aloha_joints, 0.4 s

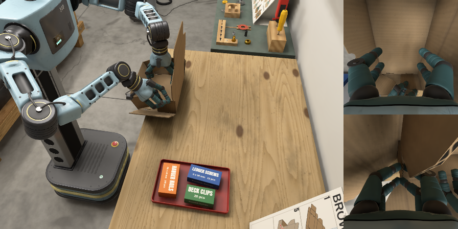R joints 65 49 -83 118 -148 62 164, 541 -109 916, 67 20 -71, -15 98 13, 0, tips 18 -4 130, 19 8 131, -19 3 130, -19 -7 130. L joints 75 13 -75 79 -107 97 65, 503 16 927, 1 -1 -100, 100 5 1, 73, tips 18 44 131, 19 -45 131, -19 -46 131, -19 47 131. Torso joints 691. Base. Camera 735 -869 1675, -15 67 -73, 98 19 -2
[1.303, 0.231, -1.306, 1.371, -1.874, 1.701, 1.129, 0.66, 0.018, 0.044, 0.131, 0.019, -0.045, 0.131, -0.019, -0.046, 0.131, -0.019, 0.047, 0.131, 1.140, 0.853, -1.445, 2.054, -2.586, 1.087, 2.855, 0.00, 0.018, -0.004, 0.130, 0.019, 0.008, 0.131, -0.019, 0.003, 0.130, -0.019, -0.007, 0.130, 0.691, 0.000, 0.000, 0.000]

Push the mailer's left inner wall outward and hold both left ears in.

[1.290, 0.325, -1.232, 1.522, -1.896, 1.697, 1.535, 0.33, 0.018, 0.024, 0.131, 0.019, -0.026, 0.131, -0.019, -0.027, 0.131, -0.019, 0.027, 0.131, 1.135, 0.844, -1.452, 2.034, -2.570, 1.084, 2.848, 0.00, 0.018, 0.015, 0.119, 0.019, -0.021, 0.112, -0.019, -0.025, 0.111, -0.019, 0.021, 0.112, 0.690, 0.000, 0.000, 0.000]
